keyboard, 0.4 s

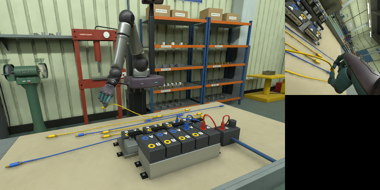R -220 273 800, -36 91 -20, 12 -17 -98, 1, tips 18 37 106, 18 60 108, 6 45 63, -10 43 56, -22 42 51. Base. Camera 1212, -1 25 97, 100 3 0

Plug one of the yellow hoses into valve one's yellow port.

> d29 r8 s17 e1 l2 x1
